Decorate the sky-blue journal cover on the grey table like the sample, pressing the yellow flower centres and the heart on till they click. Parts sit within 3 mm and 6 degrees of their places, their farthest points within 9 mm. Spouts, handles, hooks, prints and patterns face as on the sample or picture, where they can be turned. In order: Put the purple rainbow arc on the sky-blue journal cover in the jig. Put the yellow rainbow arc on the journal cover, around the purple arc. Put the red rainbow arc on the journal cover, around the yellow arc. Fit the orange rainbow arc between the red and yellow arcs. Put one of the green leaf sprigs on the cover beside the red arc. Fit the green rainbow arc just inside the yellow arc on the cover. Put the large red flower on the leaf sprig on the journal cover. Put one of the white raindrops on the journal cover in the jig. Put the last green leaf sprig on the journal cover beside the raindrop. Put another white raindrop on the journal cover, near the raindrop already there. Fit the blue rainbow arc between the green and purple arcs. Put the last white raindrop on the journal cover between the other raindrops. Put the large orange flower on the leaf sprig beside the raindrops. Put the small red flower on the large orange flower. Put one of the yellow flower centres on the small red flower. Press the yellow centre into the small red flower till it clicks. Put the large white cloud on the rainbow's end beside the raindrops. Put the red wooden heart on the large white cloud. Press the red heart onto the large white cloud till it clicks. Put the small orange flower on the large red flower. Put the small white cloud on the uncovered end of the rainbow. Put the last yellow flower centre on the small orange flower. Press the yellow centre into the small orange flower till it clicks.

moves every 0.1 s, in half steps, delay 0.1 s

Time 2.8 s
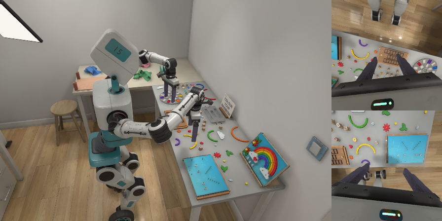C536 R538705479501600500502500400128e494648422 L510703562499600501439499580061e462646621

R455514415499528502500 L529572427498458499475
R456510413499530502500 L531572426499458497500
R454504412499530502500 L531572426499458497500e535518435
R455500415499528502500 L529570425499458497500
R457500417497526501500 L529570425501460498500
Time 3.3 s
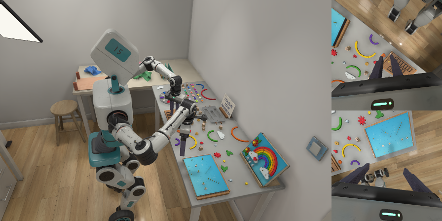C536 R526707455500600501474501403128e479660402 L518723542499600500413499549025e474652605

R463500432497522501500 L529572427500460500500
R476500455499516502500 L530570430498460499500
R488498477499508502500 L528568437499464497500
R497498491 L522566450499470497500
L515558465499480497500
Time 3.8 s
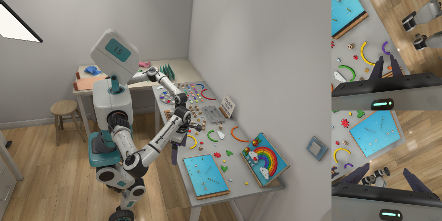C536 R519707442500600500460500409128e470672395 L525742523499600500401499515025e481662584

L507548483499490497500
L504538495
L501528498500500500500
L500518500
L502510501
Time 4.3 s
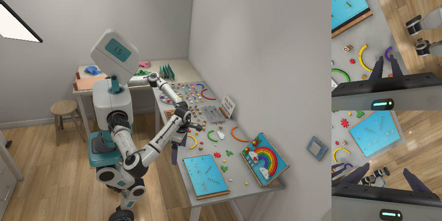C536 R519707442500600500460500408128e470672395 L527753519500600500400500508025e482670578

hold
hold
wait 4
L499506502
L501512503
L502522501498500499500
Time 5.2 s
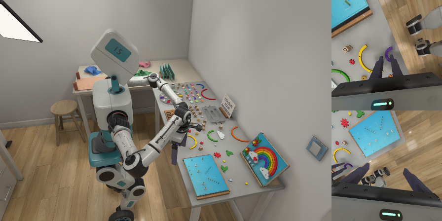C536 R519707442500600500460500408128e470672395 L527754520500600500400500509025e482671578

L500530500
L500530500
L500524500
L500516500
L500508500
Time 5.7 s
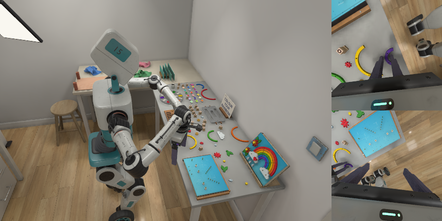C536 R519707442500600500460500408128e470672395 L527761520500600499400500509025e483675578

hold
hold
L500500500500500500475
hold
hold
hold
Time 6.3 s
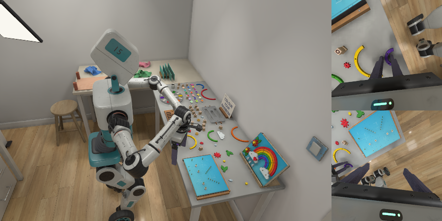C536 R519707442500600500460500408128e470672395 L527762520500600499400500509024e483675578

hold
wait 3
L500494500
L500488500
L500472500
L500458500
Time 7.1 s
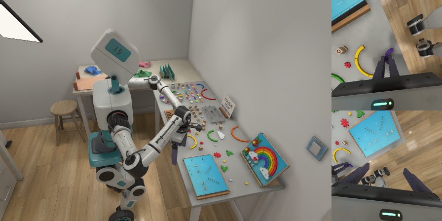C536 R519707442500600500460500408128e470672395 L527761520500600499400500509013e483675578

L500448500
L500446500
L500446500
L500452500
L500468500
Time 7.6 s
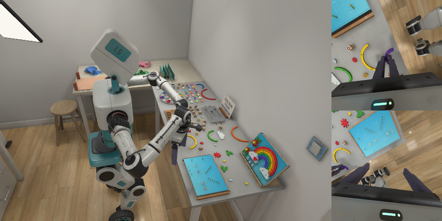C536 R519707442500600500460500408128e470672395 L527747520500600499400500509013e482667579

L500484500
L500494500
hold
hold
hold
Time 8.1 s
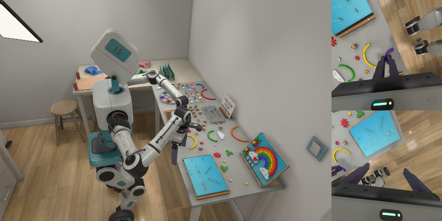C536 R519707442500600500460500408128e470672395 L527743520500600499400500509013e481665579

B504500496
B515500486
B531499472
B545498460
R503502499 L503504499 B553498452
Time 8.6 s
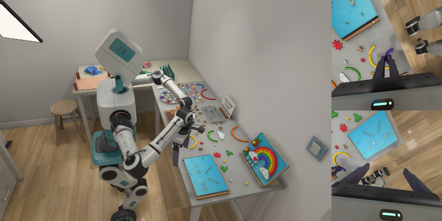C536 R522707438500600500455500411128e471672394 L535743515501600499401501514013e490665578

B554498450
B550498454
B540498462
B526499475
B511500489
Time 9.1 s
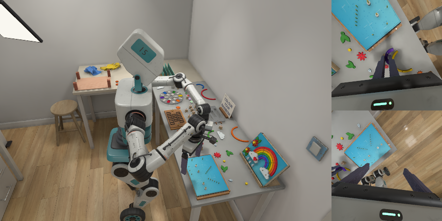C536 R533708425500600500440500420128e475672391 L559743499500600500405500531013e526665568

R497498501 L497496501 B501500493
B498500485
B498500472
B500500460
R498500499 L499500497 B500500450
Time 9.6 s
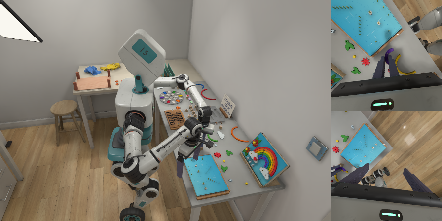C536 R527707420500600500435500424128e469672389 L557743492500600499407500537013e531665563

B501500442
B501500434
R498500499 B500500429
B500500425
B500500423
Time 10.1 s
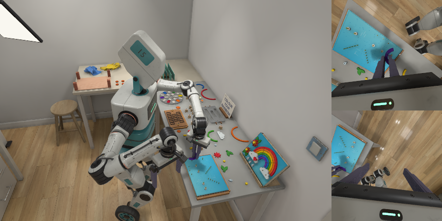C536 R499707403500600500419500442128e437672387 L546743466500600500419500558013e537665542

B500500423
B500500425
B500500429
B500500435
B500500442
